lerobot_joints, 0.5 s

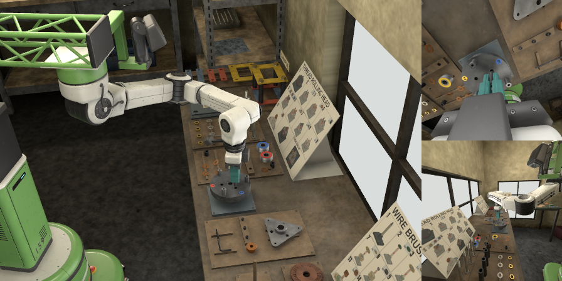R joints -64 73 88 105 -74 -96 -40, 753 71 921, 0 0 -100, 0 -100 0, 8. Torso joints 428. Base. Camera 944 -1156 1962, -17 80 -58, 98 18 -5
{"j1.pos": -64.0, "j2.pos": 72.9, "j3.pos": 88.2, "j4.pos": 104.9, "j5.pos": -73.9, "j6.pos": -96.3, "j7.pos": -39.9, "grip.pos": 9, "t1.pos": 428.2, "forward.pos": 0.0, "left.pos": 0.0, "turn_left.pos": 0.0}

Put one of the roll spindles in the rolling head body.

{"j1.pos": -64.1, "j2.pos": 72.3, "j3.pos": 88.7, "j4.pos": 104.6, "j5.pos": -73.1, "j6.pos": -95.8, "j7.pos": -39.6, "grip.pos": 0, "t1.pos": 428.3, "forward.pos": 0.1, "left.pos": 0.0, "turn_left.pos": 0.0}
